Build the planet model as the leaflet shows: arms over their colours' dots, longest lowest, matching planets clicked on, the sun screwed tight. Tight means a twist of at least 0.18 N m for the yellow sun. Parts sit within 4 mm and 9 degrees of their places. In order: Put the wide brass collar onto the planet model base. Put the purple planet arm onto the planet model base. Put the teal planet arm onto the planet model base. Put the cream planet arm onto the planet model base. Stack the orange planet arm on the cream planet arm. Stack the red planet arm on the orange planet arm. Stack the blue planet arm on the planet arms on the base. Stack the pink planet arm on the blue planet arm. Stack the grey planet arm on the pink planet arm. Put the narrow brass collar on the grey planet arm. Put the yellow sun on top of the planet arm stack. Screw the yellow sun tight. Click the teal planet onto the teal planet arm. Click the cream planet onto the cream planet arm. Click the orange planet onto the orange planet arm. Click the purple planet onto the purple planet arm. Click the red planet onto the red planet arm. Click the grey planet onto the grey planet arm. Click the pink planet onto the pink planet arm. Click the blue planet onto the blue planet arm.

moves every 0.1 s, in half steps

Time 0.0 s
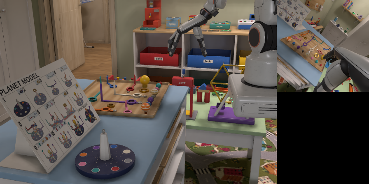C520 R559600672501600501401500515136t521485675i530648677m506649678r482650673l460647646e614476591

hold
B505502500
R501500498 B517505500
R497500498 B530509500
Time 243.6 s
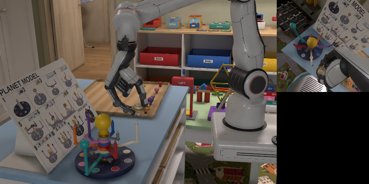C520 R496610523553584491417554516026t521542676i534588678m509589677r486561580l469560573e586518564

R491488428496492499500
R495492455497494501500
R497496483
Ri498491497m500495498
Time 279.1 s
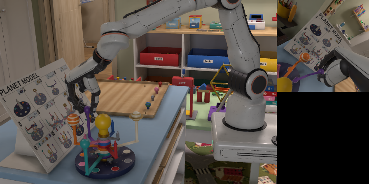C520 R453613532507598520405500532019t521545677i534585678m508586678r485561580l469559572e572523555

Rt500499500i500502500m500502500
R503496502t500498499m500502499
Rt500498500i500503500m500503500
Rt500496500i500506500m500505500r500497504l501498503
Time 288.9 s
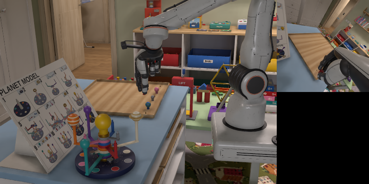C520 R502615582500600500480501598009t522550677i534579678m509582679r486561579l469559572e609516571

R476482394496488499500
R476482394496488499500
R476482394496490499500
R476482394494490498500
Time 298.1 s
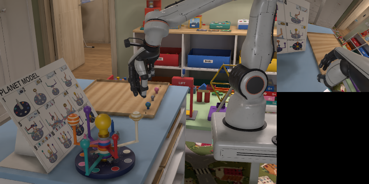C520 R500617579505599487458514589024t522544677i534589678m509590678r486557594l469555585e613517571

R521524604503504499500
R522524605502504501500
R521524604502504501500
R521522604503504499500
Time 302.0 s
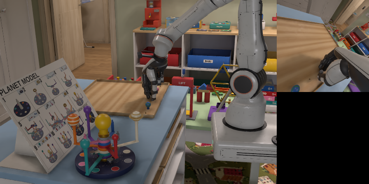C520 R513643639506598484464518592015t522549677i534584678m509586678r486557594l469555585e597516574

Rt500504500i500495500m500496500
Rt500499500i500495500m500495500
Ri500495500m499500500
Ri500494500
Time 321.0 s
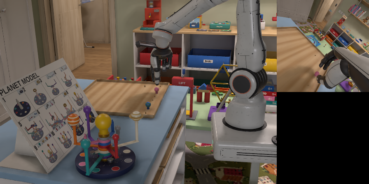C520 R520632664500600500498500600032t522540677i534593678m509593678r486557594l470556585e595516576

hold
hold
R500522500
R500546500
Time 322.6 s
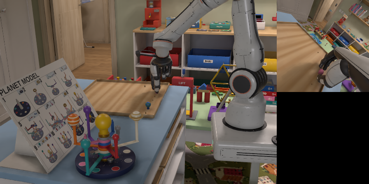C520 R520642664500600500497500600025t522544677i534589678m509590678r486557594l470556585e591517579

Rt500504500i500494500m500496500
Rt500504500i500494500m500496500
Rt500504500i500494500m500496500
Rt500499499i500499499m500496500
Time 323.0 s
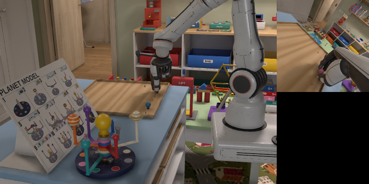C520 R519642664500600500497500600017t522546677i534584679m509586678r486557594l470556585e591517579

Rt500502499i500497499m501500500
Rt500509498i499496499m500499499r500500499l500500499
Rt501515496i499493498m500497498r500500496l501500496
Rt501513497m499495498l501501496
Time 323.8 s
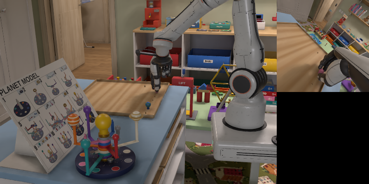C520 R520640664500600500498500600014t521548676i534582678m508585677r486557586l470557578e592517579

R500444500r500501496l500501497
R499426497
R499410494t502512497r500501496l500501497
R490408476500496500500t502513497i498493498m500495498
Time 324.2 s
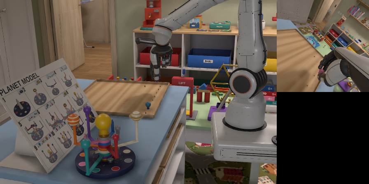C520 R519625664500600500498500600014t521548677i534582678m508585677r486558582l469558574e598516573

R480422445498488499500t502515496i498492498m500494498r499502498l500501498
R471450419498482499500i498491497m500494497r499502499
R467474407498480499500m500493497r499502499
R466488401498480499500r500502499
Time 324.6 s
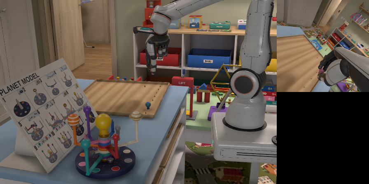C520 R514612648500600501487499599014t521548677i534582678m509585677r486560580l469559572e608516567

R463492399498480499500
R463492399497478501500
R464492397496478499500
R464490400496478499500
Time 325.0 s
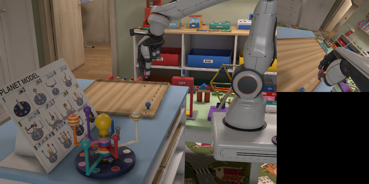C520 R507610629500600502473498596014t521548677i534582678m509585677r486561579l469559572e614517567

R463492399496478499500
R464492397496478499500
R464492397496478499500
R463490399496480502500
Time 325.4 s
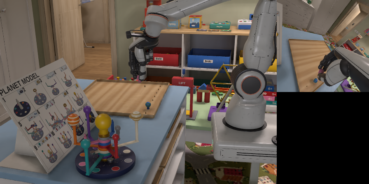C520 R498608605501600502457499590014t521548677i534582678m509585677r486561579l469559572e615517569

R463490399496480502500t503515495
R463492399496478499500
R463492399496478499500
R463492399496478499500
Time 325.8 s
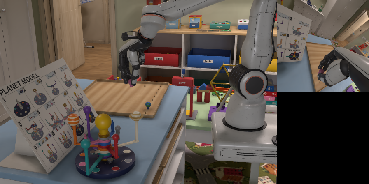C520 R490606586500600502445499584014t522548676i534582678m509585677r486561579l469559572e611516571

R464492400497478501500
R464492400497478501500
R464490397497478501500
R463490399497478501500
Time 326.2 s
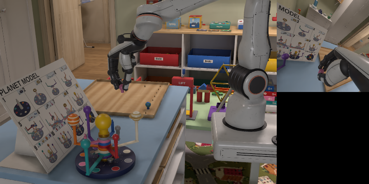C520 R481604561500600502431499573014t522548676i534582678m509585677r486561579l469559572e603516570

R463492402497480501500
R463492399496478499500
R464490397496478499500
R463490402496478502500
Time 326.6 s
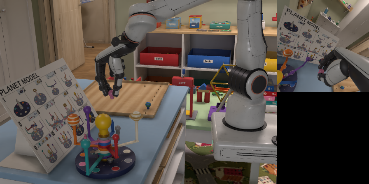C520 R474602542501600501422500562014t522548676i534582678m509585677r486561579l469559572e593517565

R464490400496478502500
R464490400497478501500
R464490400497480501500
R464492400496480502500
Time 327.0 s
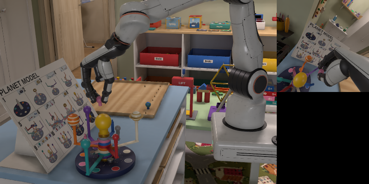C520 R466600520501600501413500549014t522548676i534582678m509585677r486561579l469559572e583519558

R463492402498478503500
R466506409499480502500
R471532419497482501500
R480550445496488502500
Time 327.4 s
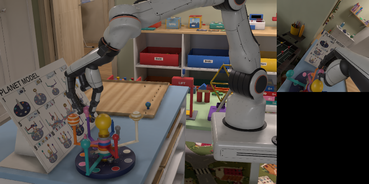C520 R457602497501600502406501535014t522548676i534582678m509585677r486561579l469559572e573524549

R491552474
R499538494496498502500
R502518501
hold
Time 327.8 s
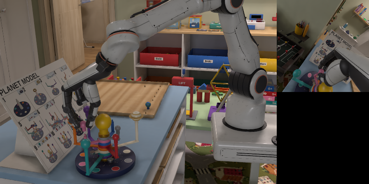C520 R456610493501600500405500532014t522548676i534582678m509585677r486561579l469559572e571525547

hold
hold
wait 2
R502498504
hold
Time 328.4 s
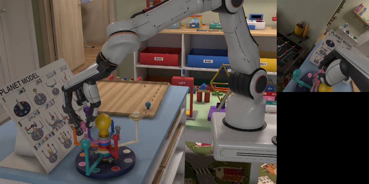C520 R456610494500600500405500532014t522548676i534582678m509585677r486561579l469559572e571525547

hold
R502496501
hold
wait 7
R504504501
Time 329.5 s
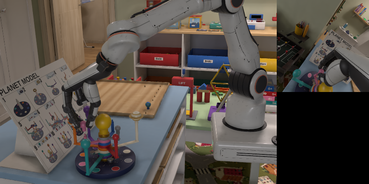C520 R456610494500600500405500532014t522548676i534582678m509585677r486561579l469559572e571525547

R504508501
R504508501
R502504501
R502504501
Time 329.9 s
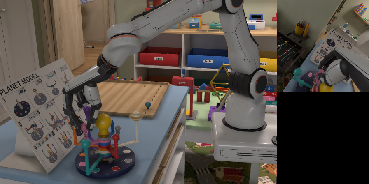C520 R456612493500600500405500532014t522548676i534582678m509585677r486561579l469559572e571525547

R502506501
R503508502
R503510502
hold
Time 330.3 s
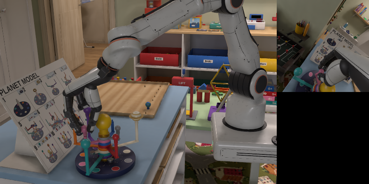C520 R456614493500600500405500532014t522548676i534582678m509585677r486561579l469559572e570525546

R502500501
hold
hold
R502506501
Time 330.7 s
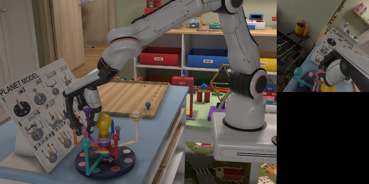C520 R456614493500600500405500532014t522548676i534582678m509584677r486561579l469559572e570525546

R502514501
R503520502
R502522504
R502522504
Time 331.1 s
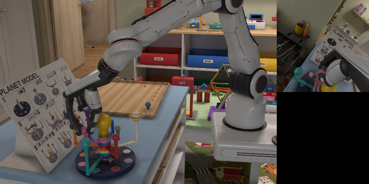C520 R456615493499600500405499532014t522548676i534581678m509584677r486561579l469559572e570525546

R503520502t501516496m500495499
R503512502
R503504502
R501498503
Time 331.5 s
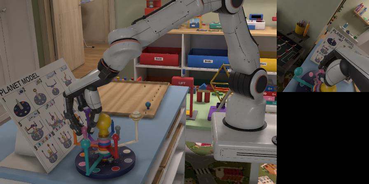C520 R456615493500600500405500532014t521548677i534581678m509584677r486561579l469559572e570526546

R501494503
hold
Rt501514496i498493498m500496498
Rt501512497i499494499
Ri498494498
Rt501510497i499495498m500497498
Rt500504499i499499499m500499500
Rt500499500i500501500m500501500
Ri500501500m500501500
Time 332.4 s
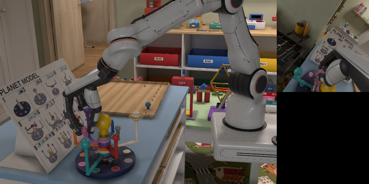C520 R456614493500600500405500532016t521546677i534583678m509585677r486561579l469559572e570525546

R502496501t500499500i500502500m500502500
Rt500498500i500502500m500503500
Rt500495499i500507500m500506500r500499502l500499502
Rt500493499i500509500m500507500r500500505
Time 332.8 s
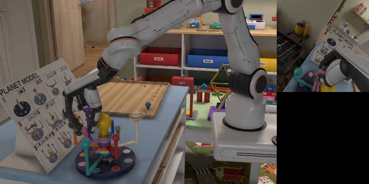C520 R456614493500600500405500532023t521543677i534586678m509589677r486561580l469559573e570525546

Rt500496500m500504501r500498505l501497507
Rr500497509l501499504
R503496502l502497505
R503486502r500501505l501498504
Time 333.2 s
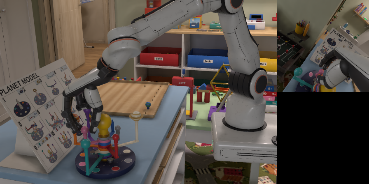C520 R456614493500600500405500532033t521539677i534593678m509593678r486557590l470556579e570525546

R502470501m500501500r500500503l501498504
R502452501r500500503
R502440504l500501502
R508428517500504500500r500499501
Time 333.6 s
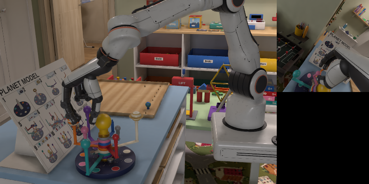C520 R456605494500600500405500532033t521539677i534593678m509594678r486558593l470554583e572525548

R517428536500510500500l500501501
R527460563500518500500
R536500585501524498500
R541524596501528498500
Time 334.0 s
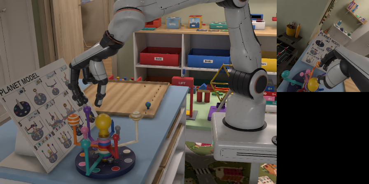C520 R461597506500600500410500544033t521539677i534593678m509594678r486557594l470555584e579521554

R541528596501528498500
R542530597503528499500
R541530596503528499500
R540530593501528498500
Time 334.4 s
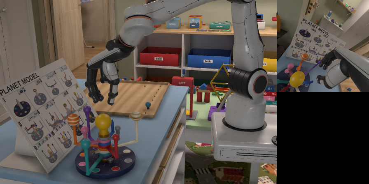C520 R470603526499600499421500561033t521539677i534593678m509594678r486557594l470555584e587518561

R541530596502528497500
R541530596504528498500
R541530599503528499500l500500501
R541530596503528499500
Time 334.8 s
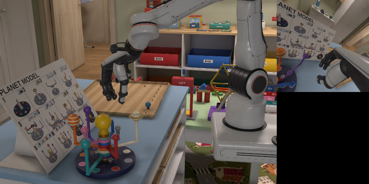C520 R478609544500600499433500575033t521539677i534593678m509594678r486557594l470555584e595516566

R541530596504528498500
R539530595504528498500
R541530596501528498500
R542530597501528498500
